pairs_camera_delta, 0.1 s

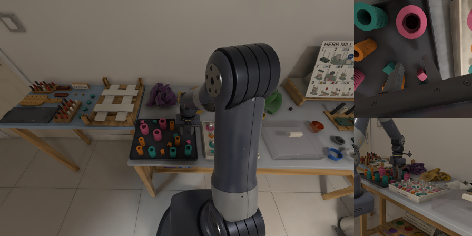R 50 73 755, 1 65 76, 100 0 0, 40. Base. Head 0 50. Camera 1472, 0 -64 -77

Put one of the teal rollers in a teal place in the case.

position x=-1 y=-5 z=-5 rotation rx=+0.1 ry=+0.0 rz=+0.0 | base forward=+0 left=+0 turn_left=+0.0
